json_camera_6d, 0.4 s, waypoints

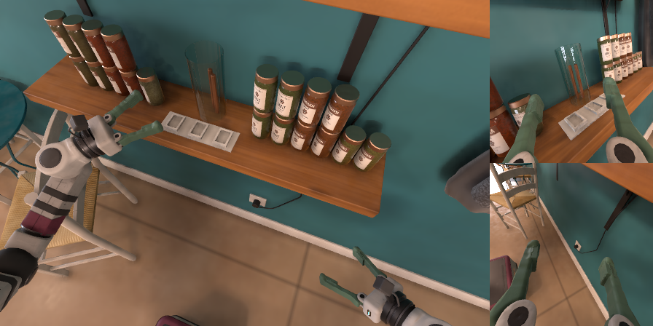R 231 247 609, -52 -34 78, 83 -42 37, 100. L -226 -118 584, 82 -55 17, 57 70 -43, 100. Camera 1479, 1 -52 -86
{"right": {"position": [0.231, 0.247, 0.609], "rotation": [-0.198, -0.843, -0.501, 0.829, -0.417, 0.373], "gripper": 0.100}, "left": {"position": [-0.226, -0.118, 0.584], "rotation": [-0.114, -0.448, -0.887, 0.565, 0.705, -0.429], "gripper": 0.100}}

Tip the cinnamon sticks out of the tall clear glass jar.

{"right": {"position": [0.231, 0.247, 0.609], "rotation": [-0.198, -0.842, -0.502, 0.828, -0.418, 0.374], "gripper": 0.100}, "left": {"position": [-0.136, -0.144, 0.617], "rotation": [-0.106, -0.421, -0.901, 0.685, 0.626, -0.373], "gripper": 0.100}}
